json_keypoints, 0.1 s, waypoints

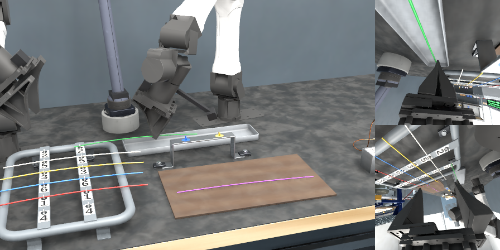R 198 -241 993, 16 61 -77, -94 34 7, 75. L 186 42 894, -27 -45 -85, 87 -48 -2, 0. Camera 1214 -282 1377, -86 34 -39, 37 93 -2
{"right": {"points": [179.0, -314.5, 1086.3, 242.9, -257.1, 990.0, 153.6, -225.2, 996.7]}, "left": {"points": [218.6, 96.1, 995.8, 194.3, 36.8, 893.9, 176.8, 46.5, 894.4]}}

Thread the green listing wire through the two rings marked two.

{"right": {"points": [179.0, -314.4, 1085.7, 242.6, -257.3, 989.0, 153.4, -225.5, 995.8]}, "left": {"points": [218.6, 90.3, 995.9, 194.2, 31.1, 893.9, 176.7, 40.8, 894.4]}}
